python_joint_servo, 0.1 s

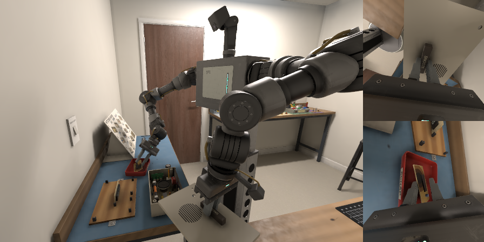R joints 61 40 -123 110 22 -55 -164, 512 -194 41, 71 21 -67, 70 -19 69, 30. L joints 100 54 -122 100 -57 10 49, 501 377 172, 1 -20 -98, 100 6 0, 15. Torso joints 886. Base. Camera 762 637 518, -52 -81 -27, -84 54 0
right.servo_j([1.069, 0.705, -2.155, 1.915, 0.392, -0.952, -2.869])
right.gripper.move(0.030)
left.servo_j([1.751, 0.940, -2.131, 1.745, -0.989, 0.169, 0.859])
left.gripper.move(0.015)
torso.move(0.886)
base.move(0.000, 0.000, 0.000)

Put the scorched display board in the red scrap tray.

right.servo_j([1.079, 0.724, -2.157, 1.957, 0.399, -0.970, -2.882])
right.gripper.move(0.018)
left.servo_j([1.753, 0.942, -2.130, 1.749, -0.990, 0.167, 0.861])
left.gripper.move(0.000)
